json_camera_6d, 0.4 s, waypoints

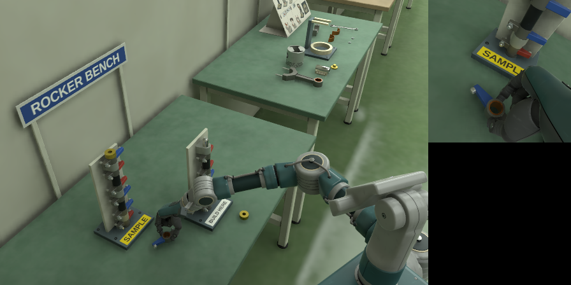R -151 299 1317, -11 90 41, -91 -27 33, 13, tips 15 27 124, 15 66 125, 7 44 65, -9 40 58, -21 40 52. Base. Camera 1825, 0 -78 -63
{"arm": {"position": [-0.151, 0.299, 1.317], "rotation": [-0.408, 0.335, -0.849, -0.906, -0.265, 0.331], "gripper": 0.013, "thumb": [0.015, 0.027, 0.124], "index": [0.015, 0.066, 0.125], "middle": [0.007, 0.044, 0.065], "ring": [-0.009, 0.040, 0.058], "little": [-0.021, 0.040, 0.052]}, "base": [0.000, 0.000, 0.000]}

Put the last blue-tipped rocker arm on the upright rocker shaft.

{"arm": {"position": [-0.127, 0.284, 1.275], "rotation": [-0.515, 0.301, -0.802, -0.846, -0.329, 0.420], "gripper": 0.000, "thumb": [0.016, 0.044, 0.119], "index": [0.017, 0.051, 0.120], "middle": [0.007, 0.045, 0.063], "ring": [-0.009, 0.041, 0.057], "little": [-0.021, 0.041, 0.052]}, "base": [0.000, 0.000, 0.000]}
